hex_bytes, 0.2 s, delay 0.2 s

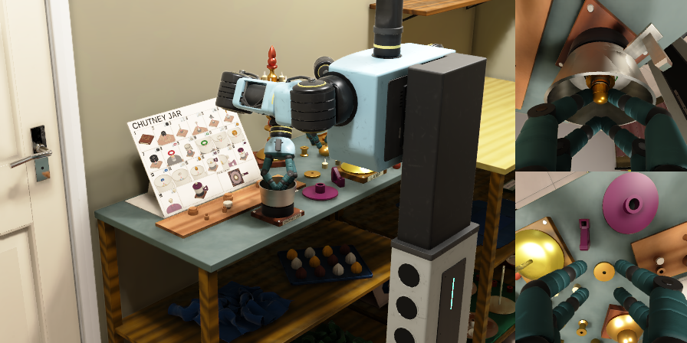R 191 757 2195, 0 100 0, -91 0 -41, 30, tips 18 -23 131, 19 23 131, -19 23 131, -19 -23 132. L 47 795 1928, -8 86 -50, 99 0 -15, 11, tips 19 13 129, 19 -14 130, -19 -4 130, -19 5 130. Base. Camera 887, 0 36 93, 100 1 0

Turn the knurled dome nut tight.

800800800800800800BB38008008008008008008008008008008008008027E87FC8D780D95BFFF800800800800800800800800800800800800800800800
